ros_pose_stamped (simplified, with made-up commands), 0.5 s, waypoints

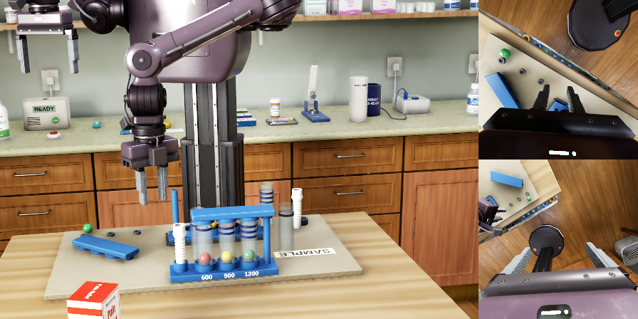R 393 -207 336, 0 0 -100, 0 -100 0, 110. L 468 55 79, 0 0 -100, -77 64 1, 34. Base. Camera 1679 587 498, -93 -26 -25, -27 96 -2
right_pose: {position: {x: 0.3932, y: -0.2070, z: 0.3359}, orientation: {x: 1.000, y: 0.000, z: -0.001, w: 0.000}}
right_gripper: {position: 0.1100}
left_pose: {position: {x: 0.4677, y: 0.0548, z: 0.0791}, orientation: {x: 0.422, y: -0.907, z: -0.002, w: 0.001}}
left_gripper: {position: 0.0342}
base: {forward: 0.0000, left: 0.0000, turn_left: 0.000}

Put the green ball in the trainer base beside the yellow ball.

right_pose: {position: {x: 0.3931, y: -0.2078, z: 0.3363}, orientation: {x: 1.000, y: 0.000, z: 0.000, w: 0.000}}
left_pose: {position: {x: 0.5274, y: -0.0704, z: 0.0728}, orientation: {x: 0.201, y: -0.980, z: -0.001, w: -0.003}}
base: {forward: 0.0000, left: -0.0002, turn_left: 0.000}
